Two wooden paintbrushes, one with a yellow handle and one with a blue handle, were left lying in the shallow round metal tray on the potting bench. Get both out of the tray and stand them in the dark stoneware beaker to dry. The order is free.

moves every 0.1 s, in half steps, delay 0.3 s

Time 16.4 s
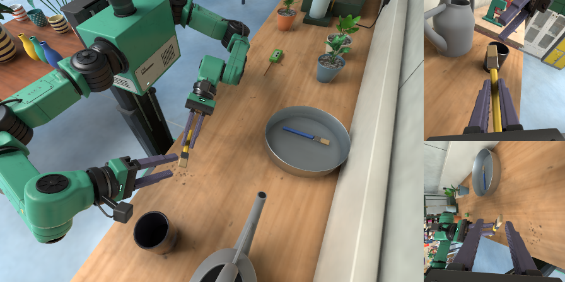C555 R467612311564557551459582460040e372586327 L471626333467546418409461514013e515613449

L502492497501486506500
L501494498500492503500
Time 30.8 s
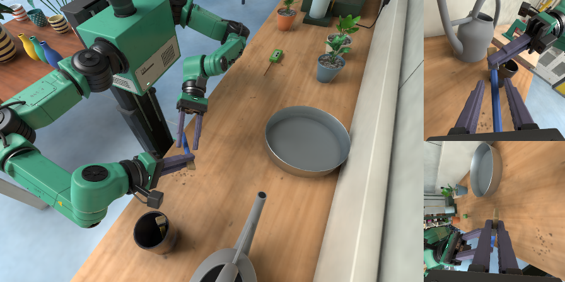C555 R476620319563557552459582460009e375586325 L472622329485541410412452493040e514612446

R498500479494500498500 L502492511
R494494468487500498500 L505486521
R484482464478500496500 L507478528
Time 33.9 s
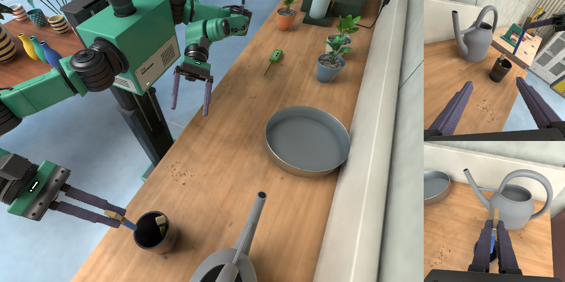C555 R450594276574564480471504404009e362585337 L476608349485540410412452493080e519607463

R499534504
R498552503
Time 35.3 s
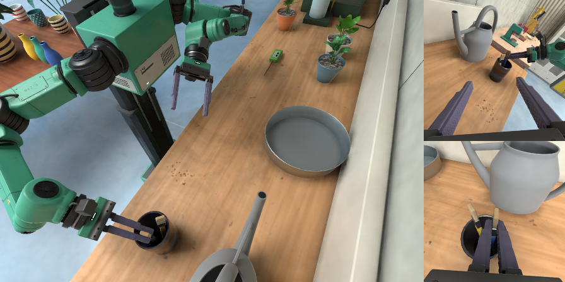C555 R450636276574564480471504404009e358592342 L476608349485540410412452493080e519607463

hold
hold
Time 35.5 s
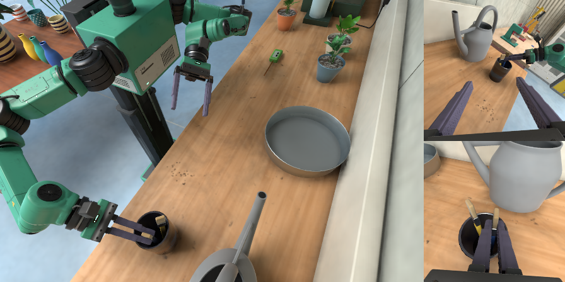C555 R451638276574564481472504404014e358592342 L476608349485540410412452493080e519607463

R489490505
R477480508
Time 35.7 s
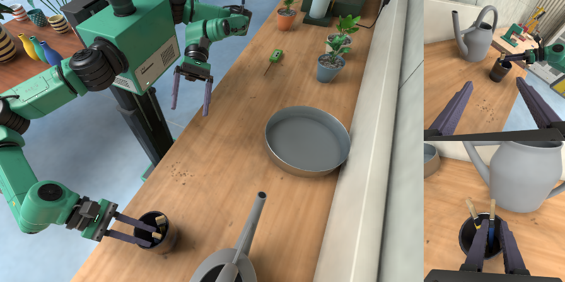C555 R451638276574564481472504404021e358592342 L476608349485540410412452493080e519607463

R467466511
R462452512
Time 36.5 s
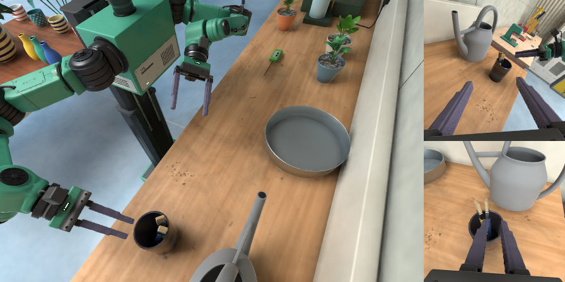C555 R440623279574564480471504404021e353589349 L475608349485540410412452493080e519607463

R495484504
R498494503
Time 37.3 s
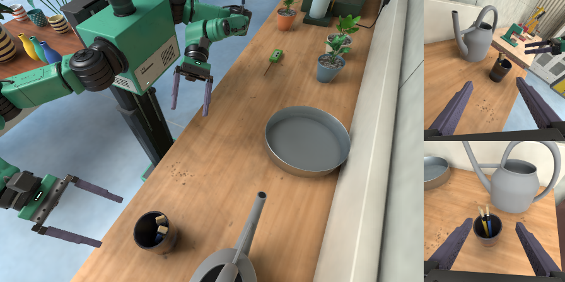C555 R436613280575564481471504404080e352587351 L476608349485540410412452493080e519607463

hold
hold
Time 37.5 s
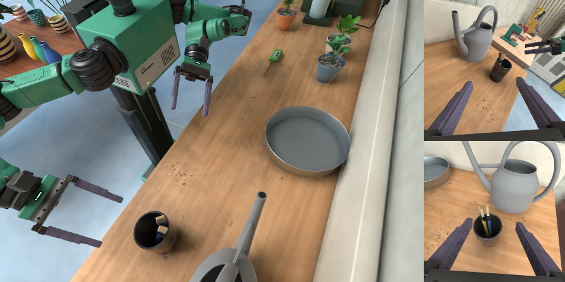C555 R436613280575564481471504404080e352587351 L476608349485540410412452493080e519607463

hold
hold
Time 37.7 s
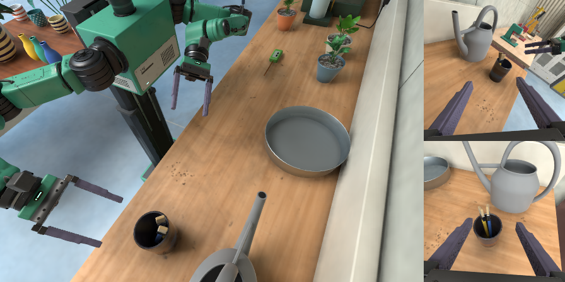C555 R436613280575564481471504404080e352587351 L476608349485540410412452493080e519607463

done
